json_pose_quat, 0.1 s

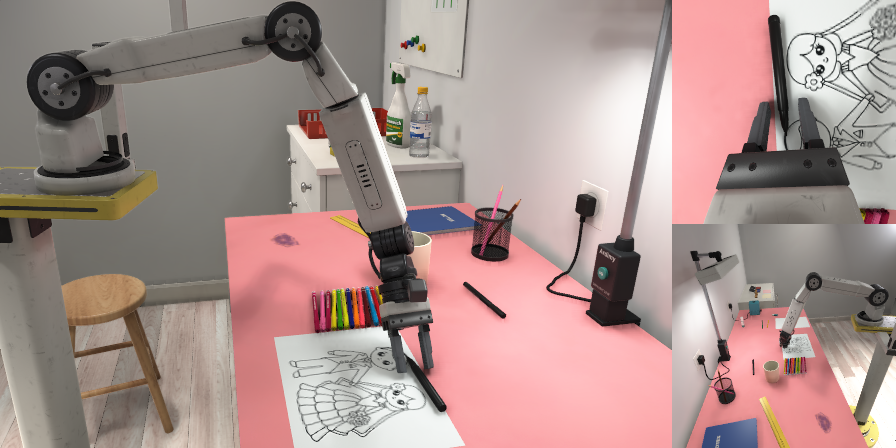R 602 -55 16, 19 -54 -82, -95 -33 0, 32. Camera 529 -781 502, -6 94 -35, 100 6 1
{"arm": {"position": [0.602, -0.055, 0.016], "rotation": [0.174, 0.776, -0.554, 0.246], "gripper": 0.032}}

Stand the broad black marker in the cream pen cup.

{"arm": {"position": [0.602, -0.055, 0.017], "rotation": [0.177, 0.774, -0.556, 0.247], "gripper": 0.010}}
